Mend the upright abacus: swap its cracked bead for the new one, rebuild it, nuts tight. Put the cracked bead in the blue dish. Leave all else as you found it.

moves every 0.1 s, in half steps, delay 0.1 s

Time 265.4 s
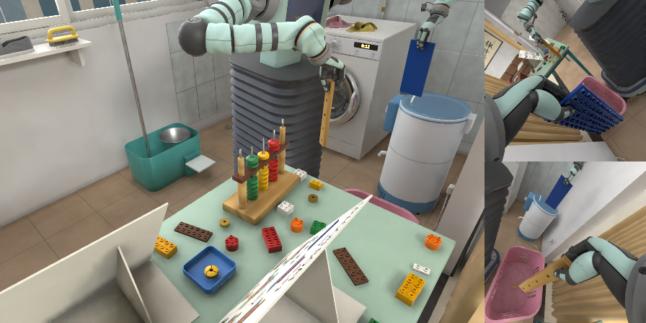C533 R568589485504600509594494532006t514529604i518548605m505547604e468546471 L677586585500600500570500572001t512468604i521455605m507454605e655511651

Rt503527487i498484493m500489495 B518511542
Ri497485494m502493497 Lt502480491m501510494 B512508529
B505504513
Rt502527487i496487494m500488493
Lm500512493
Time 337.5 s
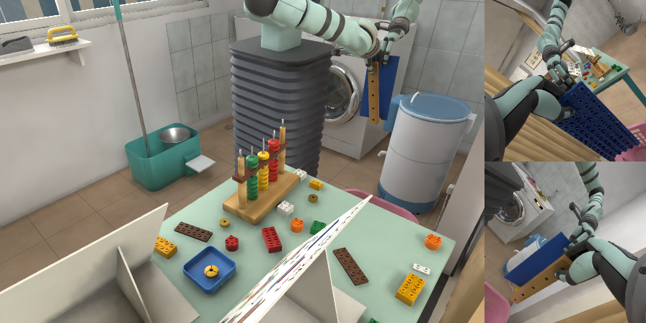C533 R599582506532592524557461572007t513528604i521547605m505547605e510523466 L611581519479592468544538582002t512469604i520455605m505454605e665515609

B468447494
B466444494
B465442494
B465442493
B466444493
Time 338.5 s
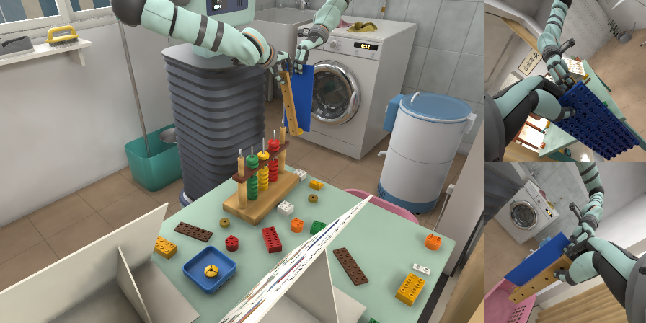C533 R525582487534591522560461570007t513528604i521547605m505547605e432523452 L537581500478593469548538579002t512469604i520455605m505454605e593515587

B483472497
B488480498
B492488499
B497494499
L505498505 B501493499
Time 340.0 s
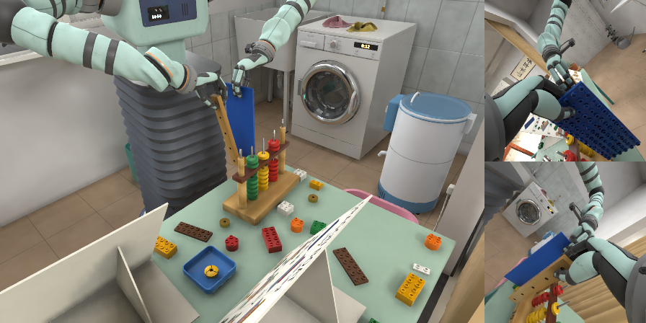C533 R480583443535592520565461566007t513528604i521547605m505547605e387523416 L493581456475592471552538576002t512469604i520455605m505454605e556515542

B512447491
B511454492
B509463494
B506473496
B503484497
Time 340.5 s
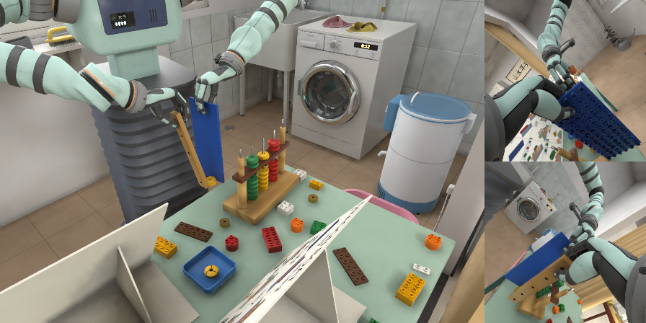C533 R460583421536591519566461564007t513528604i521547605m505547605e366523396 L474581433475593472555538575002t512469604i520455605m505454605e538515516

hold
hold
hold
hold
hold
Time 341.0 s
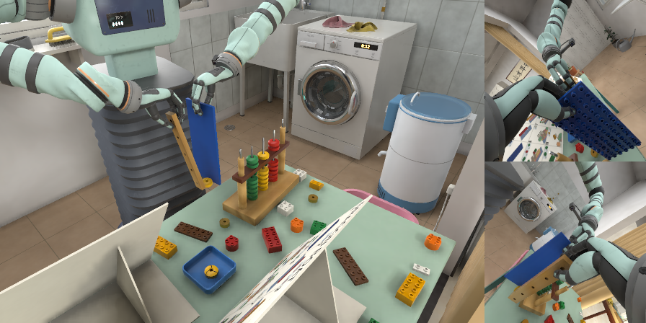C533 R459582420535592519567461564007t513528604i521547605m505547605e362523393 L473581432474592471555538575002t512469604i520455605m505454605e536515512

hold
hold
hold
hold
hold
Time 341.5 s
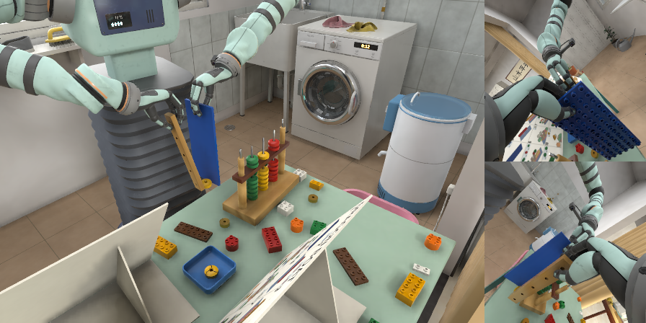C533 R458582420536592519567461564007t513528604i521547605m505547605e362523393 L472581431475592472555538575002t512469604i520455605m505454605e535515512

hold
hold
hold
Ri497489495
hold
R500502502 L500500502
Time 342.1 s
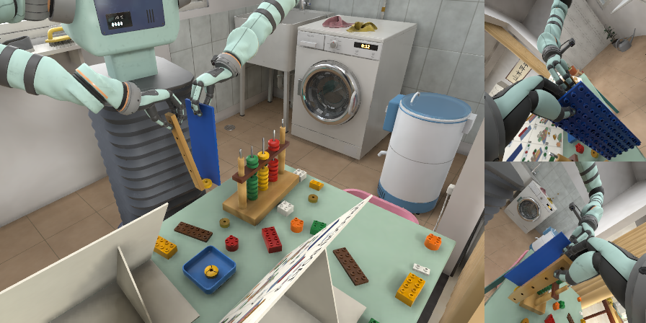C533 R458582420536592519567461564007t513528604i520547605m505547605e362523393 L472581431475592472555538575002t512469604i520455605m505454605e536515512

R500506500 L500506502
R502510500 L500510500
R502514500 L500514498
R502518500 L502520498
R502522500 L502522500
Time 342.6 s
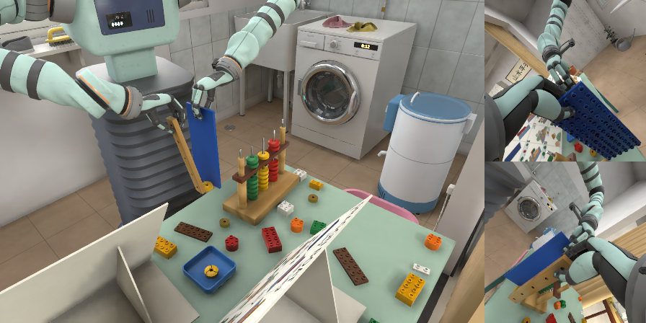C533 R459585419536592519567461564007t513528604i520547605m505547605e363525393 L473584431474592472555538575002t512469604i520455605m505454605e535517512

R502524498 L502522500
R502524498 L502524498
R502524498 L500522498
R502520500 L500520500
R500516502 L500516502
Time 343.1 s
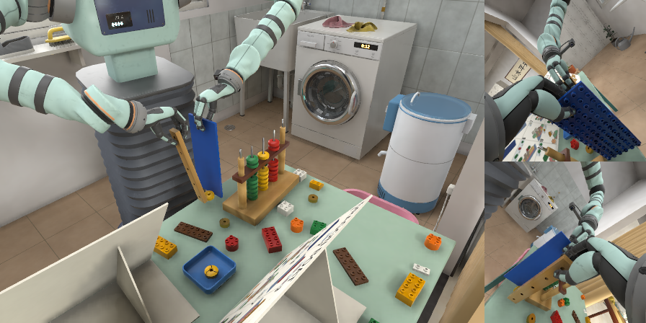C533 R460593418536592519567461564007t513528604i520547605m505547605e365531393 L473591430474592472555538575002t512469604i520455605m505454605e535524511

R500510502 L500512502
R500508502498500502500 L500508502
R500508502 L500508502
R500506502500500500500 L500506502
R500504502 L498504502
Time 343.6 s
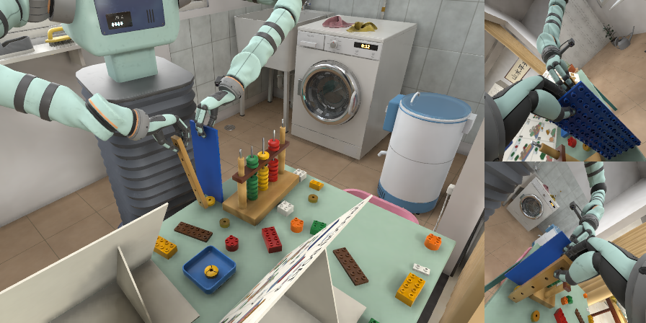C533 R460597418535592518567462564007t513528604i520547605m505547605e366533394 L474596430474592472555538575002t512469604i520455605m505454605e534527511

R500502502 L498502502
R498502502 L500502502
hold
hold
hold
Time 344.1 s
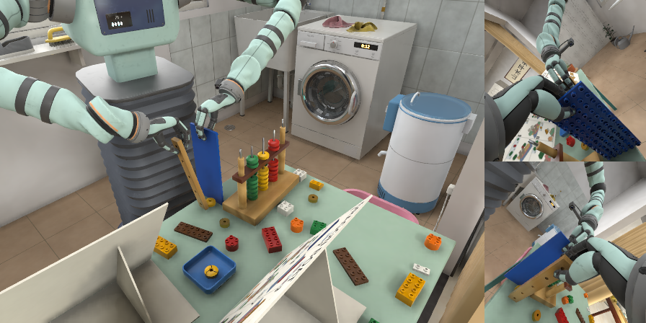C533 R460598418535592518567462564007t513528604i520547605m505547605e366534394 L474597430474592472555538575002t512469604i520455605m505454605e534529511

L500496500500500500500
R500500502498500502500 L500496502502500498500
R498500502 L500496504502500496500
R498500500496500503500 L502496504502500496500
R498500500495500505500 L502496504504500497500
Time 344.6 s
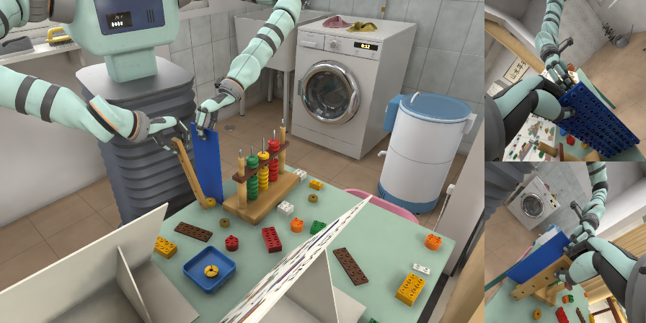C533 R460598418534592517567463564007t513528604i520547605m505547605e366533394 L474597430476593473555536575002t512469604i520455605m505454605e534527510

R498500500495500505500 L502496504507500495500
R496498500493500505500 L502498504507500495500
R496498500493500505500 L502496504505500495500
R498498498494500503500 L502496504505500495500
R496498500493500505500 L501496506507500495500
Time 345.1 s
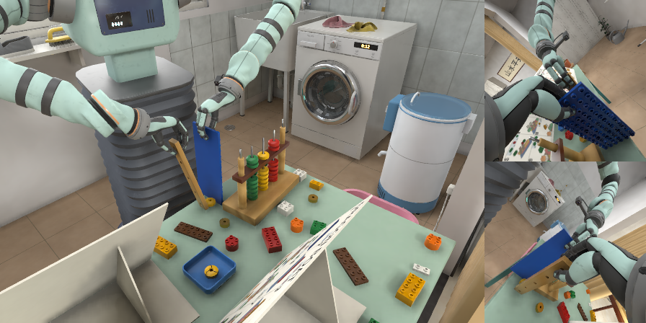C533 R459598417529595512569470566007t513527604i520546604m505547604e368528393 L475597431480595478557530577002t512470605i520456604m505454605e533522507

R496496500493500505500 L501494506507500495500
R498496500495500505500 L502494504505500495500
R498492500495500505500 L502492504505500495500
R498488500496500503500t501517494i498491496m500493496 L502490504504500497500
R498482502496500503500 L500484504504500497500
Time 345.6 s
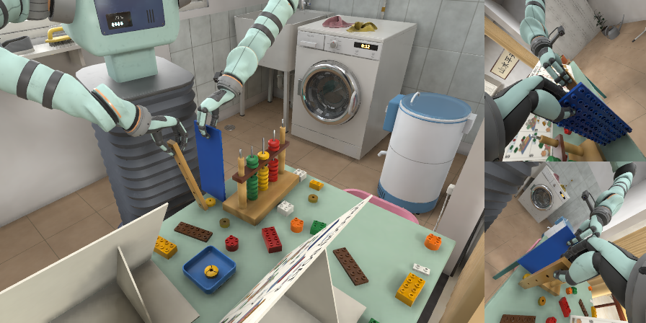C533 R458598416525597507570477567007t513527605i520546604m505546604e370523392 L476597432485597483558523578002t512470605i520456604m505454605e532516504

R498476502 L500476504t502484494
R498470502 L500468502502500498500
R498464502 L498464502
R498464502 L498464502
R500470502 L498470504
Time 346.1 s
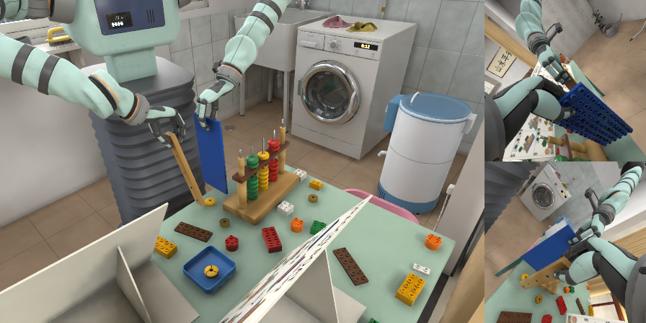C533 R458591416523597505571480568007t513527605i520546604m506546604e370516392 L476589432487598485558520579002t512470605i520456604m505454605e530505503

R500478502 L500478502
R500486502 L500486502
R500492502
L498496502
hold
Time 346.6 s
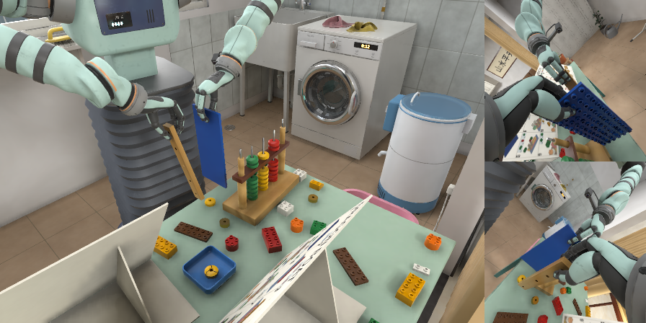C533 R458587415523597505571480568007t513527605i520546604m506546604e369514392 L476586432487598485558519579002t512470605i520456604m505454605e530502503

hold
hold
hold
hold
hold
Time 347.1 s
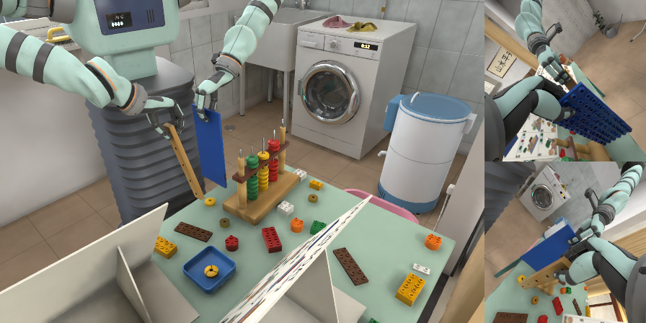C533 R458587415523597505571480568007t513527605i520546604m506546604e369514392 L476585432487598485558519579002t512470605i520456604m505454605e530502503

hold
R492494501500504502500 L509488523
R484490500500508504500 L521478543
R476484501499512506500 L528472552
R470484498501516508500 L531472556
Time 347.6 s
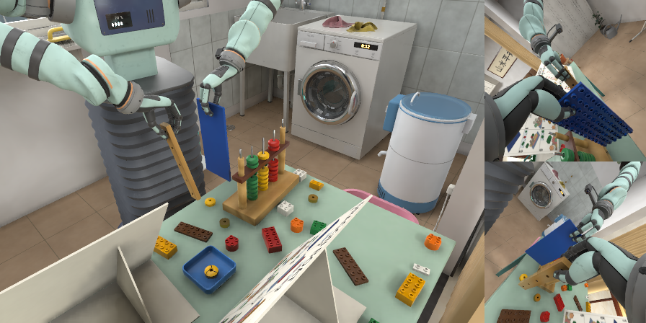C533 R456586415521598504574481565007t513527605i520546604m506546604e368512392 L479583438487598485558520579002t512470605i520456604m505454605e532499508

R468484496501518510500 L537478559
R468484496501518510500 L545484558
R468482496501518508500 L553490559500502500500
R468484496501518508500t501518494i498492497m499494497 L561496562
R468484496501518508500 L563498564
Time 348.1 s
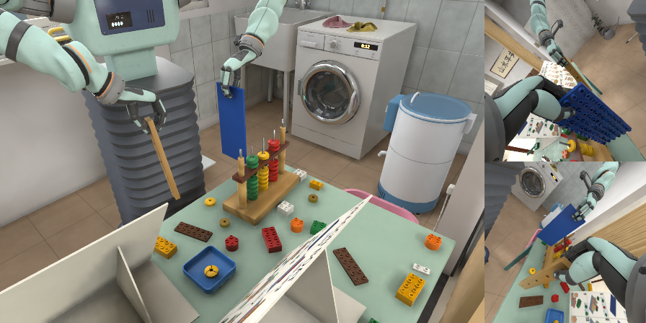C533 R447582413514599502585487550007t513527605i520546604m506546604e363501394 L492579454487598484559520578002t512470605i520456604m505454605e534491524

R468482496501518510500 L563498564502502500500
R466482496503518510500 L563498564e496486550
R466484496501518508500 L565498562e500502564
R468484496501518508500 L565498564502502500500e501514573
R472484497501516510500 L565498564e499520576
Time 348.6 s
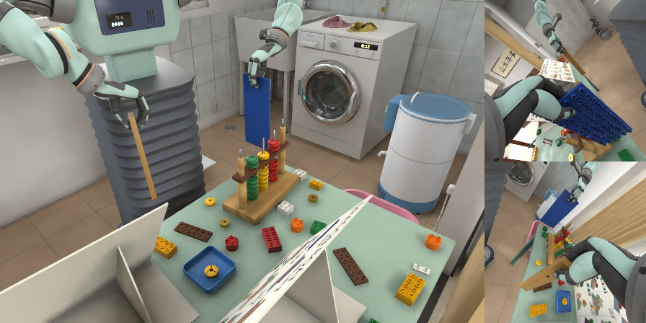C533 R437578412506600502594494532007t513527605i519547605m506547604e359487399 L511579473486598485560521577002t512470605i520456604m505454605e534488546

R476488497501512508500 L565500564e496522570
R484492498502508504500 L565500564500502498500e492524564
R490494499500504502500 L563498562e491528559
L563498562502502500500e489526555
R498496502500500502500 L565498564e490526545
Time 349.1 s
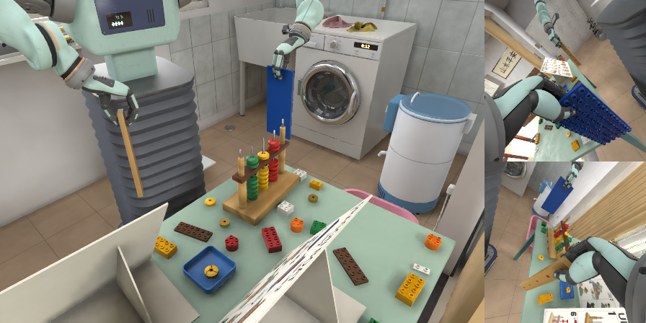C533 R433577411502600502597498526007t513527605i519547605m506547604e358483401 L527579488486598484561521577002t512470605i520456604m505454605e532493562

L563498562e492522533
L554498555e493514521
R498498500 L541498543e496512514
L523498523
hold
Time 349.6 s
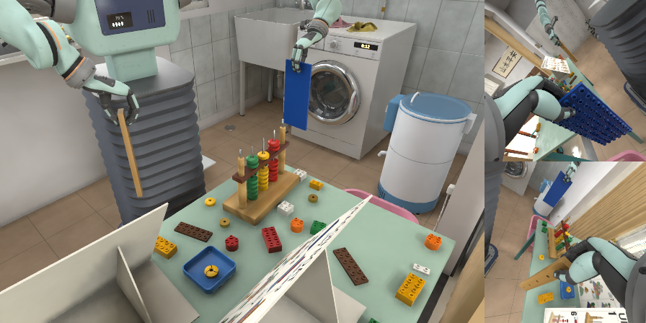C533 R433576411501600502597499526007t513527605i519547605m506547604e358482402 L543580503485598485561521576002t512470605i520456604m505454605e529499571

Lt503484494i498508497
hold
hold
L498496502
hold
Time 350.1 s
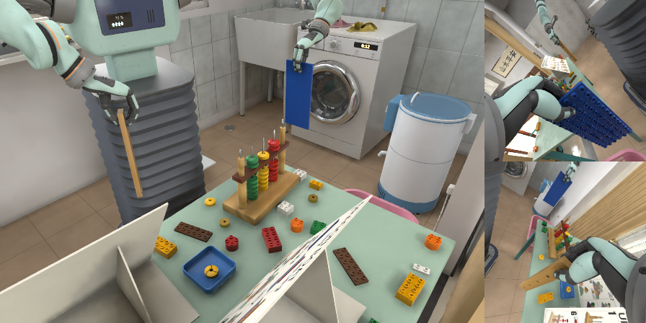C533 R433577411501600502597498526007t513527605i519547605m506547604e358482402 L543580503485598485561521577002t513470604i519455605m505454605e529499571

R496498500
hold
hold
hold
B499502498
B498507492
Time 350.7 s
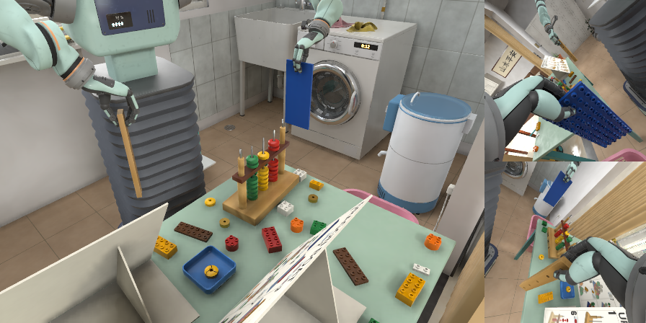C533 R433577411501600502597498526007t513527605i519547605m506547604e358482401 L543580503485598485561521577002t513470604i519455605m505454605e529499571

R498496504 B495514484
B493522475
B491529466
B488536459
B487543452
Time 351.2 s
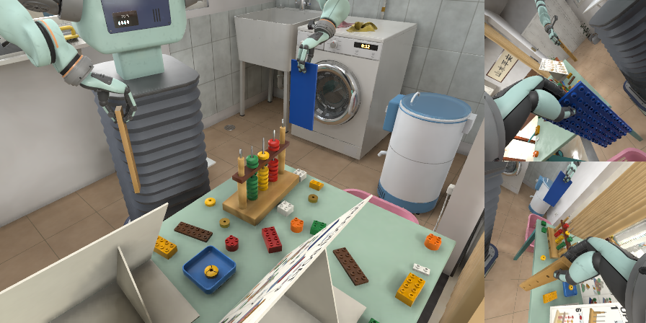C533 R430577419501600502599498517007t513527605i519547605m506547604e355482420 L548579500484598487568520571002t513470604i519455605m505454605e544499569

B486549445
B484553440
L502498502 B483558435
B483561431
Rm499494498 Lt501484494i498509496 B482564428
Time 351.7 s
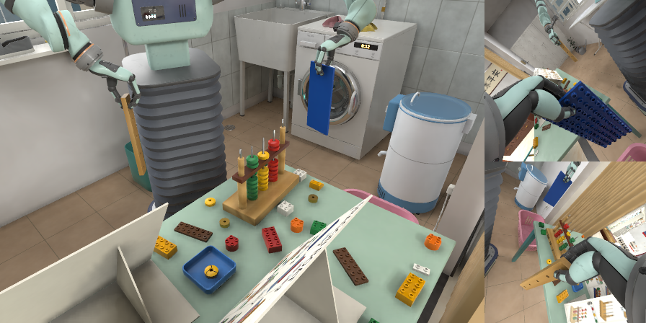C533 R428577437502600502600498497007t513527604i519547605m506547604e354482450 L560579493482598490581520555002t513470604i519455605m505454605e568499562

B481566426
B481567425
B482566425
B482565427
B482563429
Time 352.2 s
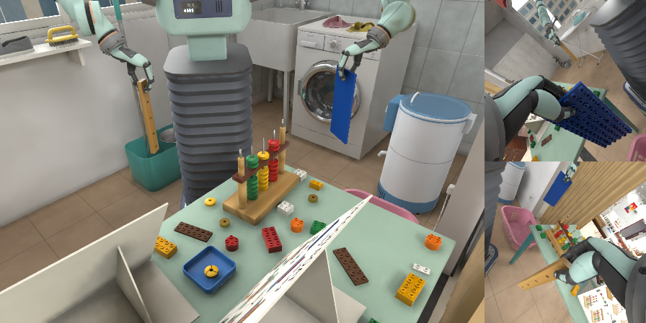C533 R433576466502600501594498466007t513528604i519547605m505547605e368482505 L575579478479598496594521527002t512470604i519455605m505454605e607499539

B483560432
B484556436
B485552442
B486547448
B488540454
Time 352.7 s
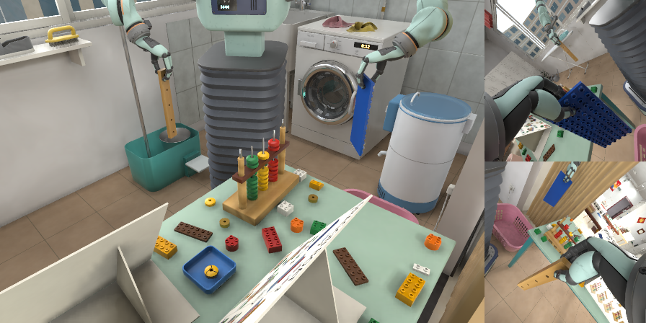C533 R442576486502600501582498444007t513528604i519547605m505547605e388483539 L584580463479598501598521504002t512470604i519455605m505454605e628499515

B490534461
B491527469
B493519478
B496512486
hold
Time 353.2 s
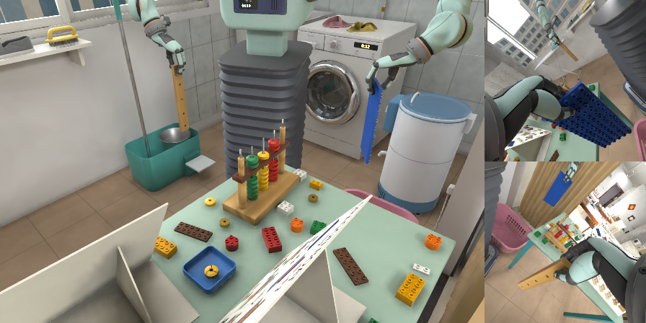C533 R449576495502600500575499434007t513528604i519547605m505547605e398483552 L586580455479598504597521492002t512470604i519455605m505454605e635499504

hold
hold
hold
hold
hold
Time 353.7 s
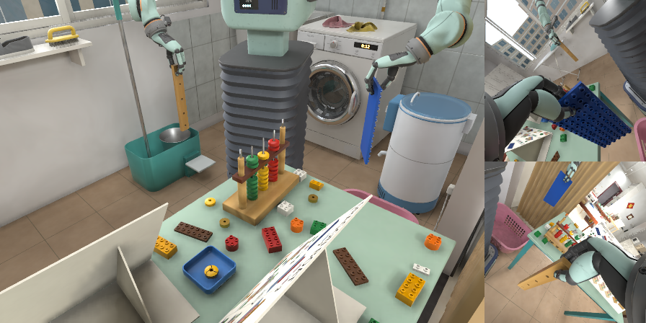C533 R448577496503600501575498433007t513528604i519547605m505547605e400482553 L585579454480598504597521491002t512470604i519455605m505454605e636499503

hold
hold
L498496502500502500500
hold
hold
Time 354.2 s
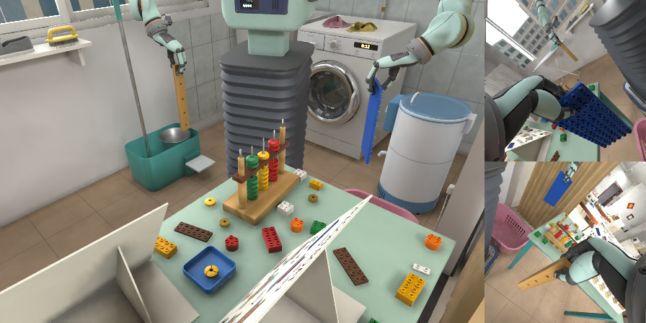C533 R449577496502600500575499433007t513528604i519547605m505547605e400482553 L586580454479598504597521490002t512470604i519455605m505454605e636499503

hold
hold
hold
hold
hold
R500488504e504488498 L498486504e503496504
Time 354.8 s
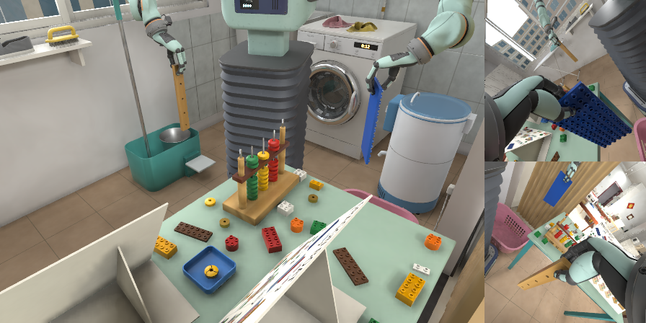C533 R449577496502600500575498433007t513528604i519547605m505547605e400482553 L586580454479598504597521490002t512470604i519455605m505454605e635499502

R500472504e510468497 L500470504e507488509
R500456504e512454497 L502456504498498500500e507476509
R502448504e512448499 L500448504e507468509
R500448504e512448499 L500448504e505468505
R498456502e508456497 L500456502e502470500
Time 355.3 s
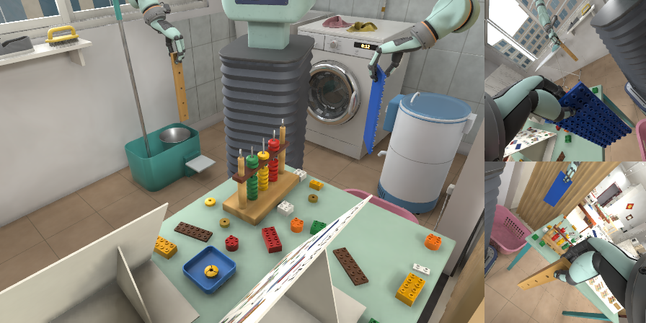C533 R449566496502600500575498433007t513528604i519547605m505547605e402472553 L586569454480598503597521491002t512470604i519455605m505454605e637494505

R498462500e507460495 L498462502e502472498
R498462500e507458495 L496460502e502472500
R500468502e507462493 L498464502500500500500t500484493m500507496e502474498
R500480504e505472489 L500478502e502484496
Le502498498
